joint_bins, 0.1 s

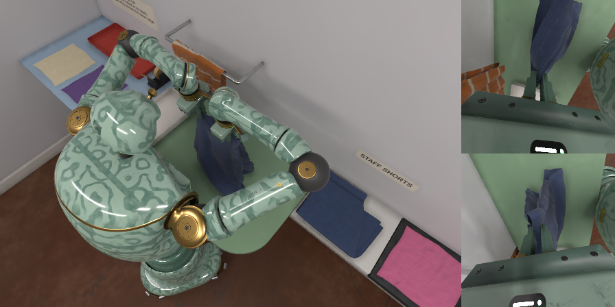R joints 127 33 -94 125 139 -100 31, 364 -90 348, 16 5 -99, -99 -1 -16, 12. L joints 112 25 -79 121 141 -118 48, 367 51 351, 18 -5 -98, -98 -2 -18, 9. Torso joints 343. Base. Camera -28 -444 1129, 38 34 -86, 66 -75 -1

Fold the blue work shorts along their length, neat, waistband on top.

128 128 128 128 128 128 128 15 128 128 128 128 128 128 128 13 128 128 128 128
